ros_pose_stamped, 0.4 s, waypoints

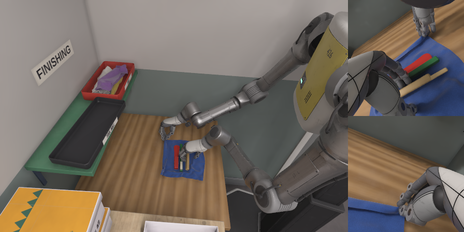R 631 -76 30, 7 27 -96, 99 13 11, 0, tips 18 49 132, 27 59 136, 6 54 133, -12 52 131. L 464 -8 24, 4 -4 -100, -95 -31 -3, 39, tips 14 -23 134, 25 -78 135, 6 -79 135, -12 -79 132. Base. Camera 363 647 885, 22 -71 -66, -94 -33 4
right_pose: {position: {x: 0.6315, y: -0.0759, z: 0.0298}, orientation: {x: -0.648, y: -0.748, z: -0.126, w: 0.063}}
right_gripper: {position: 0.0000}
right_thumb: {thumb_x: 0.0185, thumb_y: 0.0490, thumb_z: 0.1321}
right_index: {index_x: 0.0266, index_y: 0.0591, index_z: 0.1360}
right_middle: {middle_x: 0.0060, middle_y: 0.0545, middle_z: 0.1331}
right_ring: {ring_x: -0.0115, ring_y: 0.0520, ring_z: 0.1315}
left_pose: {position: {x: 0.4642, y: -0.0084, z: 0.0238}, orientation: {x: 0.807, y: -0.589, z: 0.028, w: 0.003}}
left_gripper: {position: 0.0394}
left_thumb: {thumb_x: 0.0140, thumb_y: -0.0229, thumb_z: 0.1342}
left_index: {index_x: 0.0249, index_y: -0.0784, index_z: 0.1354}
left_middle: {middle_x: 0.0065, middle_y: -0.0786, middle_z: 0.1353}
left_ring: {ring_x: -0.0119, ring_y: -0.0790, ring_z: 0.1315}
base: {forward: 0.0000, left: 0.0000, turn_left: 0.000}

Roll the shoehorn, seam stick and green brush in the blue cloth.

right_pose: {position: {x: 0.6316, y: -0.0759, z: 0.0297}, orientation: {x: -0.648, y: -0.748, z: -0.126, w: 0.063}}
right_thumb: {thumb_x: 0.0190, thumb_y: 0.0634, thumb_z: 0.1258}
right_index: {index_x: 0.0228, index_y: 0.0454, index_z: 0.1306}
right_middle: {middle_x: 0.0060, middle_y: 0.0525, middle_z: 0.1321}
left_pose: {position: {x: 0.4623, y: -0.0088, z: 0.0229}, orientation: {x: 0.807, y: -0.589, z: 0.028, w: 0.003}}
left_gripper: {position: 0.0393}
left_thumb: {thumb_x: 0.0142, thumb_y: -0.0230, thumb_z: 0.1342}
left_index: {index_x: 0.0248, index_y: -0.0782, index_z: 0.1354}
left_middle: {middle_x: 0.0065, middle_y: -0.0783, middle_z: 0.1356}
left_ring: {ring_x: -0.0118, ring_y: -0.0786, ring_z: 0.1315}
base: {forward: 0.0001, left: 0.0000, turn_left: 0.000}
